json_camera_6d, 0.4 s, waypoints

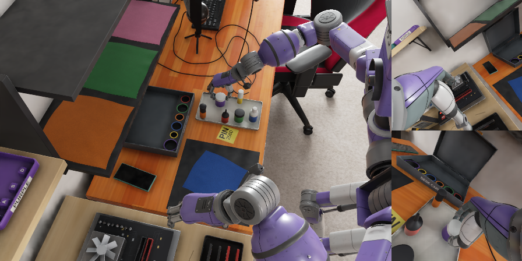R 102 -140 1416, 1 57 82, -97 -18 14, 38, tips 15 19 124, 24 73 125, 6 73 125, -10 40 61. L 9 204 793, 1 57 82, 97 18 -14, 96, tips 15 12 123, 21 -106 124, 4 -106 125, -13 -107 122. Base. Camera 1128, -1 -57 -82
{"right": {"position": [0.102, -0.140, 1.416], "rotation": [-0.223, 0.800, -0.558, -0.975, -0.177, 0.135], "gripper": 0.038, "thumb": [0.015, 0.019, 0.124], "index": [0.024, 0.073, 0.125], "middle": [0.006, 0.073, 0.125], "ring": [-0.010, 0.040, 0.061]}, "left": {"position": [0.009, 0.204, 0.793], "rotation": [0.223, -0.800, 0.558, 0.975, 0.177, -0.135], "gripper": 0.096, "thumb": [0.015, 0.012, 0.123], "index": [0.021, -0.106, 0.124], "middle": [0.004, -0.106, 0.125], "ring": [-0.013, -0.107, 0.122]}, "base": [0.000, 0.000, 0.000]}

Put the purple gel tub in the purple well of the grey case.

{"right": {"position": [0.102, -0.146, 1.407], "rotation": [-0.223, 0.800, -0.557, -0.975, -0.177, 0.135], "gripper": 0.024, "thumb": [0.016, 0.033, 0.122], "index": [0.023, 0.064, 0.124], "middle": [0.006, 0.067, 0.123], "ring": [-0.010, 0.041, 0.058]}, "left": {"position": [0.009, 0.204, 0.792], "rotation": [0.223, -0.800, 0.558, 0.975, 0.177, -0.135], "gripper": 0.096, "thumb": [0.015, 0.012, 0.123], "index": [0.021, -0.106, 0.124], "middle": [0.004, -0.106, 0.125], "ring": [-0.013, -0.107, 0.122]}, "base": [0.000, 0.000, 0.000]}
